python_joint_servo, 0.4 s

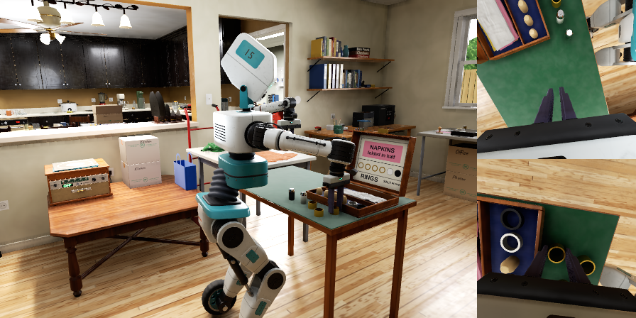R joints 80 56 -98 113 79 -77 -43, 406 -248 23, 0 0 -100, -98 -20 0, 43. L joints 100 46 -81 113 -77 102 -21, 398 183 238, 0 0 -100, -100 0 0, 16. Torso joints 282. Base. Camera -496 -1417 578, 34 92 -21, 94 -35 -2
right.servo_j([1.399, 0.976, -1.711, 1.966, 1.372, -1.347, -0.749])
right.gripper.move(0.043)
left.servo_j([1.746, 0.798, -1.413, 1.975, -1.346, 1.781, -0.363])
left.gripper.move(0.016)
torso.move(0.282)
base.move(0.000, 0.000, 0.000)

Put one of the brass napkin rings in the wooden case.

right.servo_j([1.407, 0.979, -1.705, 1.972, 1.382, -1.358, -0.749])
right.gripper.move(0.038)
